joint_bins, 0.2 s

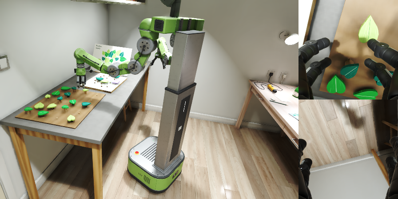R joints 36 -20 88 48 113 156 64, 410 -430 135, 0 0 -100, 97 24 0, 126, tips 18 -74 147, 18 74 147, -18 74 147, -18 -74 147. L joints 21 22 35 51 127 139 64, 575 385 73, 0 0 -100, -74 67 0, 58, tips 19 37 146, 18 -37 147, -18 -37 146, -18 37 146. Torso joints 691. Base. Camera -693 1171 714, 53 -72 -45, -77 -63 10

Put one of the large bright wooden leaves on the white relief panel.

126 130 127 127 127 128 129 255 128 128 128 128 128 128 128 128 128 128 128 128 128 132 124 126 130 125 130 118 128 128 128 128 128 128 128 128 128 128 128 128 128 134 133 128
